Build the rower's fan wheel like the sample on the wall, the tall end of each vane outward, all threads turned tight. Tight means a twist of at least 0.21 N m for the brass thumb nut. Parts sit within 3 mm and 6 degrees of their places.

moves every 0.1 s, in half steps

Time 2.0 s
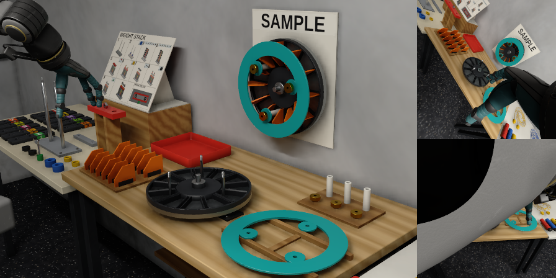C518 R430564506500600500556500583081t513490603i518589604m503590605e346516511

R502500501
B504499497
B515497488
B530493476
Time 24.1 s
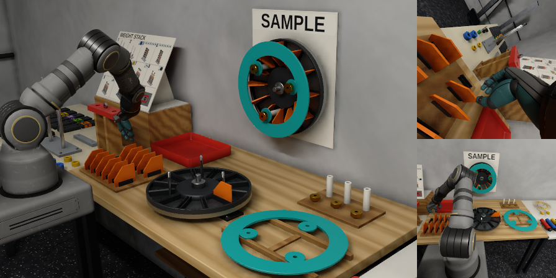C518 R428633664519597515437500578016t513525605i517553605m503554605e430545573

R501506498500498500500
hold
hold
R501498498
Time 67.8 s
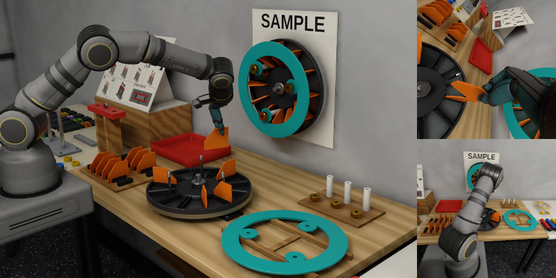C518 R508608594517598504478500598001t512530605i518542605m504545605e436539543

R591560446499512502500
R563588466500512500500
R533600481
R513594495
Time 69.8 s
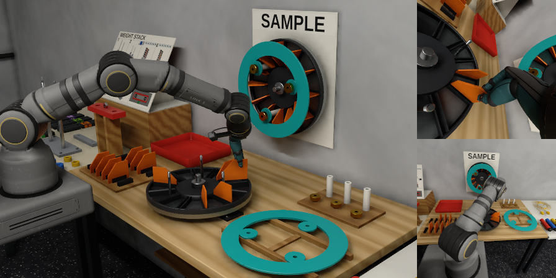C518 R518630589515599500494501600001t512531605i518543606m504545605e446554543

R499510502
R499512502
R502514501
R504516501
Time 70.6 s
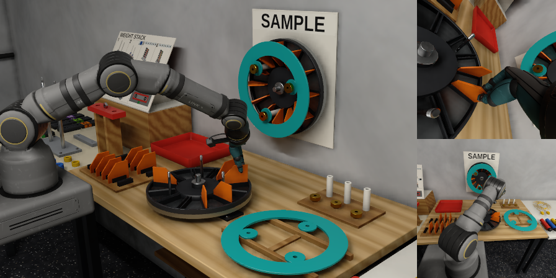C518 R518635589518598499497501600001t512531605i518543606m504545605e446554542

hold
hold
Rt503507498
R500500500
hold
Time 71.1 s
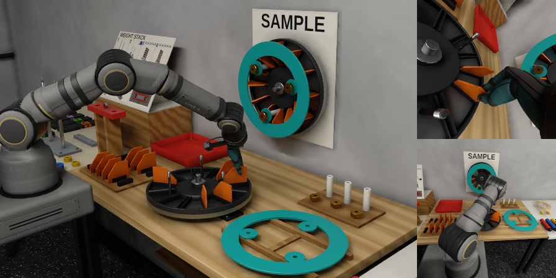C518 R517636589521598500497500600001t513531605i518543606m504545605e445553541

hold
Rt501503499i500499500m500499500
R500498500t499500500i500501500m500499500
Rt500499500m500501500
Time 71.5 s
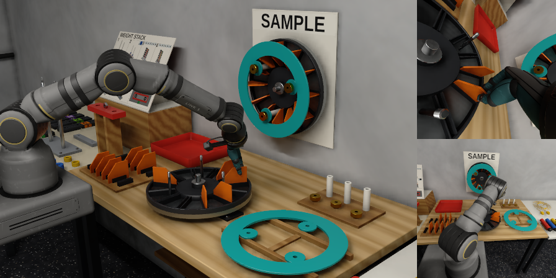C518 R517636589521598500497500600002t512530605i518544606m504546605e445553541

Rt500498500i500501501m500502500
Rt501498500i500502501m500503500
Rt501497500i500503500m500503500
Rt500494500i499510500m500507500
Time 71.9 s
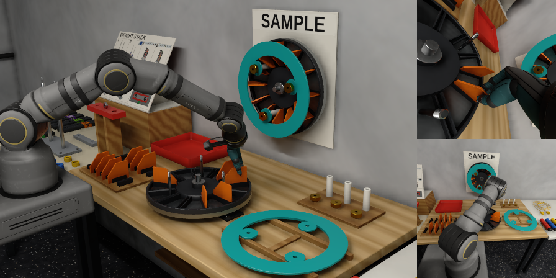C518 R517636589521598500497500600008t513527605i518546606m504549605e445553541

Rt500497500i500511500m500505500
Ri500506499
hold
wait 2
R500490500
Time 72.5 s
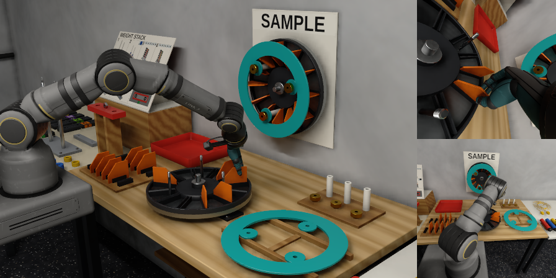C518 R517636589521598500497500600016t513525605i517554605m504553605e445553541

R500472500
R495444504501498498500
R488414511501494498500
R466410528501488498500
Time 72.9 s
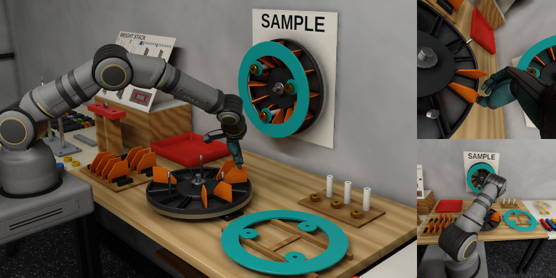C518 R517628589521598501496500600016t513525605i518554605m504553605e443549541

R436432550500484500500
R411464572500480500500
R395486585500478500500
R391496587500476500500
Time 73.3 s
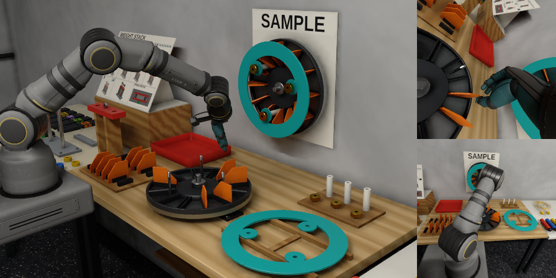C518 R505620599522598503486500599016t513525605i518554605m504553605e437540543

R390500589500476500500e463464528
R391500587500478500500
R392500588500478500500
R391500587500478500500
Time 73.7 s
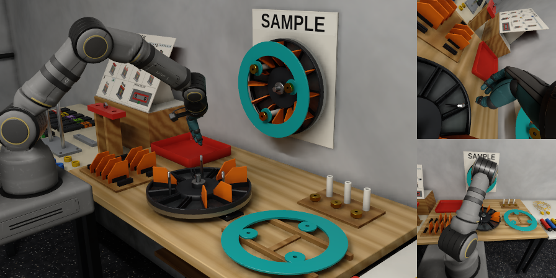C518 R487620613522597505474500597016t513525605i518554605m504553605e431534547

R391500587500476500500
R391500587501476498500
R392498588501476498500
R392498588501478498500
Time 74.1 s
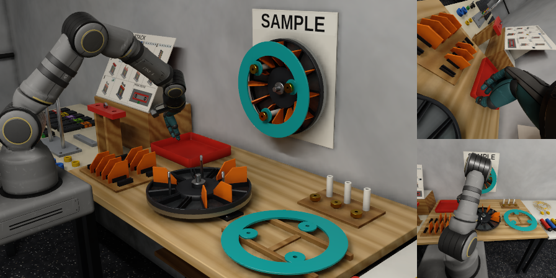C518 R469620628521597509461500592016t513525605i518554605m504553605e427532552

R393498587500478500500
R392500586502478501500
R392502586502478501500
R395512585503478499500
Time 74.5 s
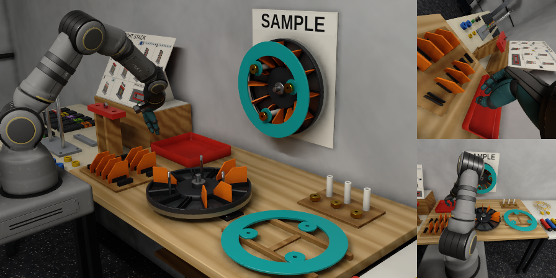C518 R451620642520597511450500587016t513525605i518554605m504553605e424532558

R400526581501478498500
R416544568500478500500
R440560548500482500500
R466562528502486501500
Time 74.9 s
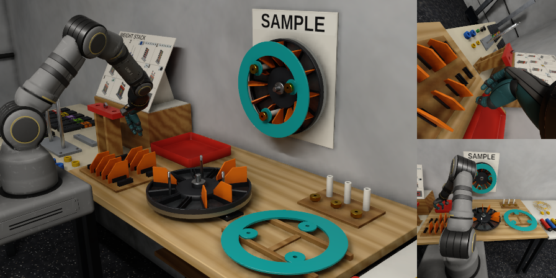C518 R436626654519597514440501580016t513525605i518554605m504553605e425536567

R485552511
R496532502
R500516500500498500500
hold
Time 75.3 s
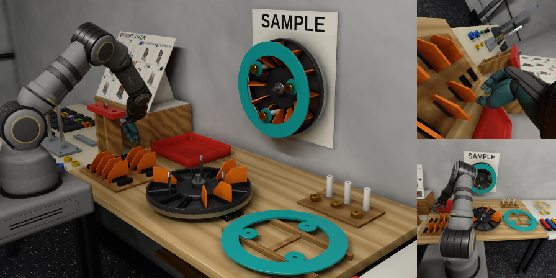C518 R434633656518597515437500578016t513525605i518554605m504553605e428540569

R501500498
hold
hold
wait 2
R503510499
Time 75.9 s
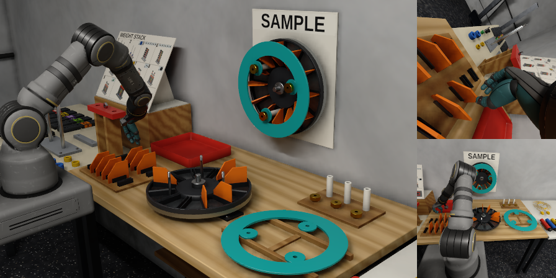C518 R434633656518597515437500577016t513525605i518554605m504553605e428540570

R506522499501502498500
R506536499
R504540498
R501536498
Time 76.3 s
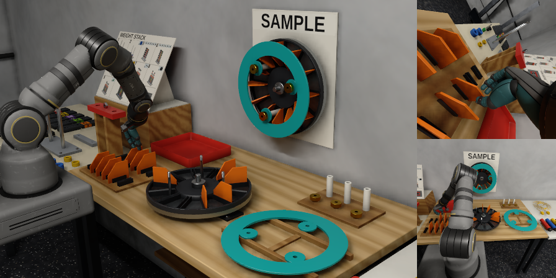C518 R435638656519597515437500578016t513525605i518554605m504553605e430543570

R501526498
R500514500
hold
R500502500
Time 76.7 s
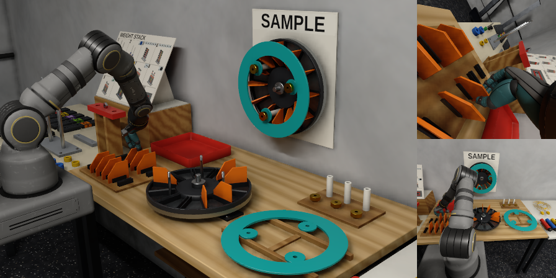C518 R435641656519597515437500578016t513525605i518554605m504553605e431545571

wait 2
Rt500506500i500495500m500495500
hold
Rt500506500i500495500m500495500
Rt500506500i500495500m500495500
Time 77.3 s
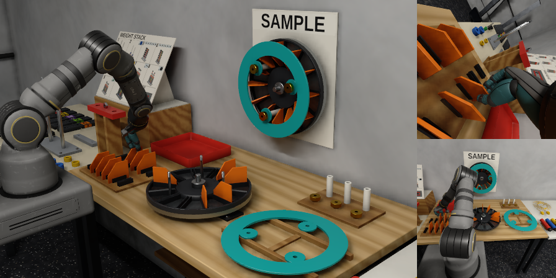C518 R435641656519597515437500578006t513530605i518549605m504549605e431545571

Rt500506500i500495500m500495500
Rt500506500i500494500m500495500
R501488498t500504498i500498499m500499499
R501472498t500508497i500497498m500498498
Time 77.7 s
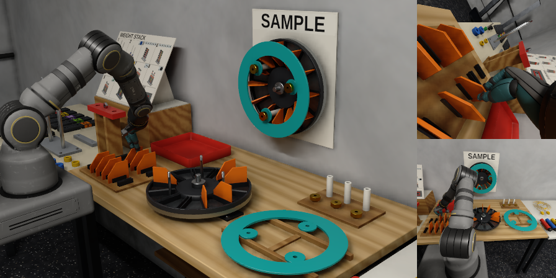C518 R435641656519597515437500578001t513532606i518546607m504546606e431545571

R503440499500502500500i500497498
R501406498500508500500t501507497i500498498
R502388497500518500500i500499498m500499499
R507390493499532502500
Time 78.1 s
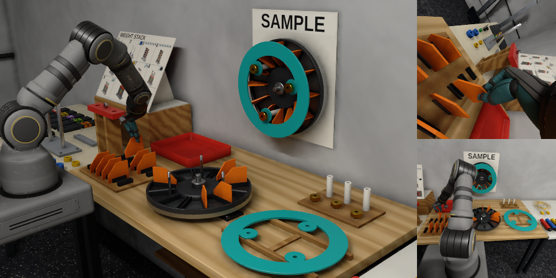C518 R435629656520597515440500580000t513532605i518545606m504546605e426537568

R517404485499542502500
R532418476499548502500
R541432465499550502500
R551444458501552503500t500505499i499495499
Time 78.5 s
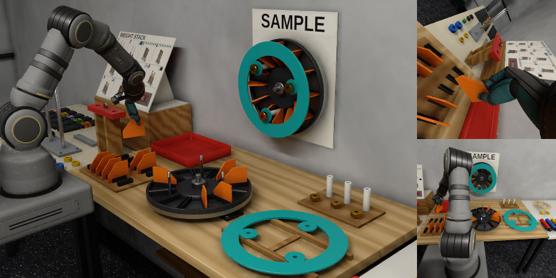C518 R439614653522597509462500592000t513534604i518547605m504546605e415528563

R559458451501552503500
R564470447500550500500
R568480445500550500500
R569488443499550502500
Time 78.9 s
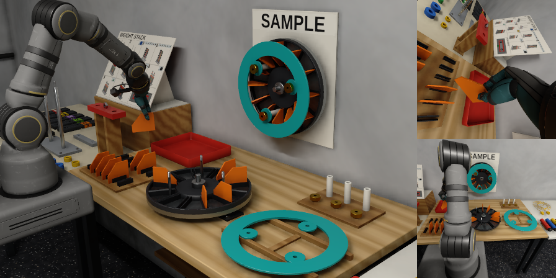C518 R448608644523597502490500599001t513533605i517546606m504546605e409523559

R568494440499552502500
R567498439499550502500
R563498434500550500500
R560500432500550500500
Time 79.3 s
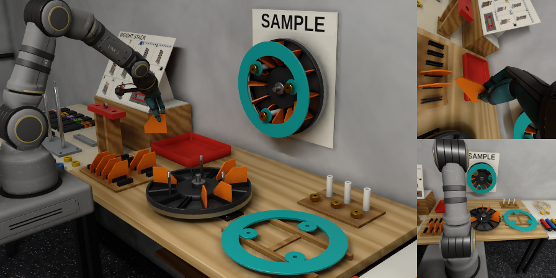C518 R458608636522598496515500599001t513533605i517546606m504546605e405521557

R555498428500552500500
R550500425500552500500
R544498423502550501500
R539500420502550501500
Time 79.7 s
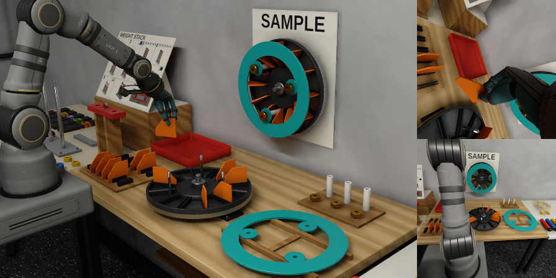C518 R467608624520598491543500590001t513533605i517546606m504546605e401520556

R535498417501550503500
R532500415499552502500
R528500415499552502500
R523500414500552500500
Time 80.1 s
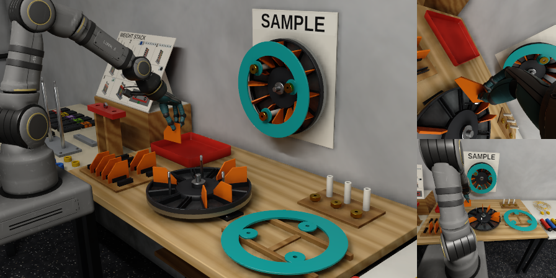C518 R472608608515598486569500572001t513533605i517546606m504546605e397519555

R520500412502552501500e476494493
R517498412502552501500
R514500410502552501500
R511500410500552500500
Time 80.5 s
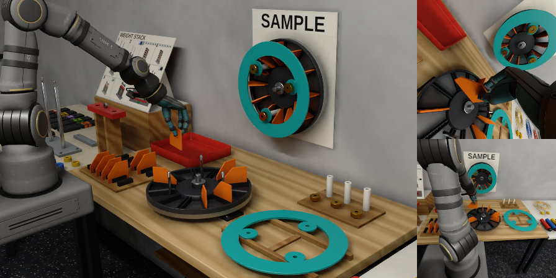C518 R475608594509598483587500550001t513533605i517546606m504546605e393518553

R510500409500552500500
R508498411500552500500
R508498411500552500500
R508498411500552500500
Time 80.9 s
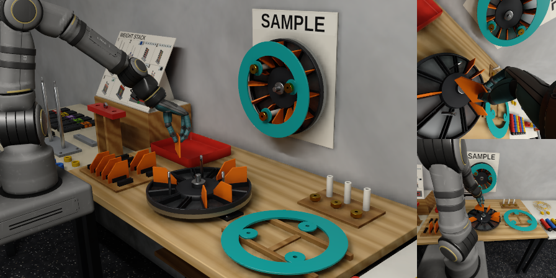C518 R476608579504598482597500523001t513533605i517546606m504546605e393517547

R507502410500552500500
R507504410503550499500
R504512413503550499500
R505524416500550500500
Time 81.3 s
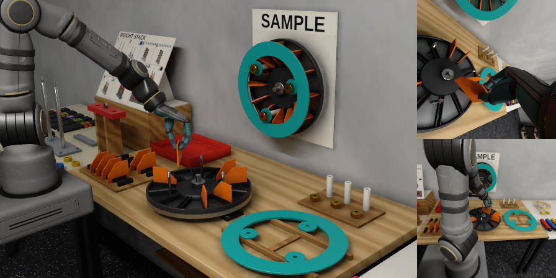C518 R477608565499598482600500494001t513533605i517546606m504546605e394516542

R505544430500550500500
R504568452500546500500
R505586472500536500500
R504594488t500506498i500495498m500499500
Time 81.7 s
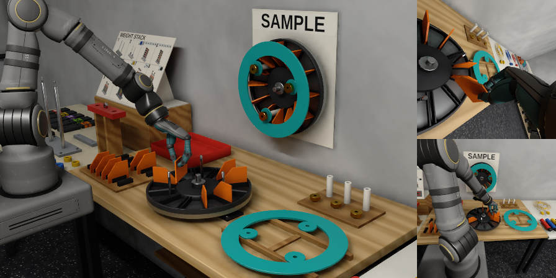C518 R477617555494598484595500468001t513533605i517546606m504546605e395520560

R502584494
R499562497
R501538498
R500518500
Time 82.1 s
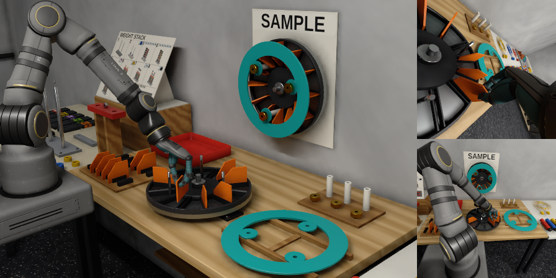C518 R477629554494598483594500465001t513533605i518546605m503547606e400526573

hold
hold
hold
R504504501500502500500
R506508502500504500500
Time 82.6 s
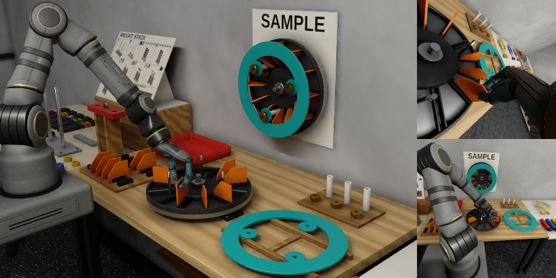C518 R477630555494598484594500465001t513533605i518546605m503547606e400527573

R506512502
R504514501500504500500
R499514497
R499516494
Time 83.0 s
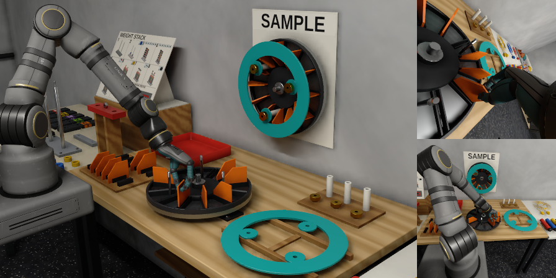C518 R478632555493598484593500463001t513533605i518546605m503547606e402529576

R499516497496500502500
R501516503493500503500
R500514507491500503500
R500512510491500503500
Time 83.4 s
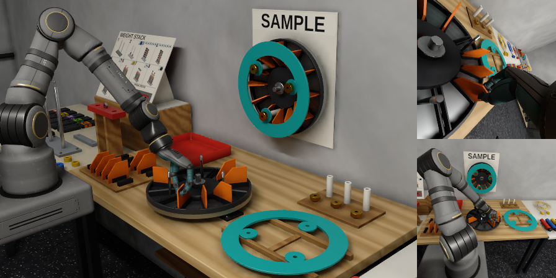C518 R477635555492598481593500462001t513533605i518546605m503547606e403531578

R501508506
hold
hold
R500500500
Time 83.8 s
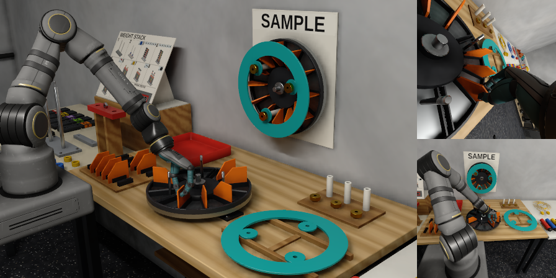C518 R477636555491597478593500462000t513533605i518546605m503547606e403532580

hold
hold
Rt500503499i500498499
Rt501500500i500499500m500499500
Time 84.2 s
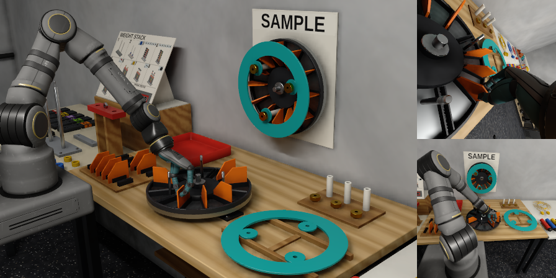C518 R477636555491597478593500462001t513533605i518546605m503547606e403532580

Rt500499500i500501500m500501500
Rt500498500i500502500m500502500
Rt500498500i500503500m500503500
Rt500497500i500503500m500504500
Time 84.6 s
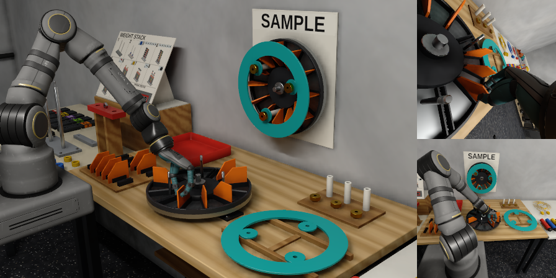C518 R477636555491597478593500462006t513531605i518548606m503549606e403532580

Rt500494500i500506500m500506500
Rm500504500
hold
hold
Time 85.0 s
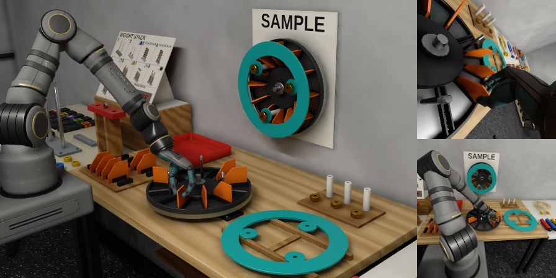C518 R477636555491597478593500462016t513525605i518554606m503554606e403532580

hold
hold
R501490498
R501472498
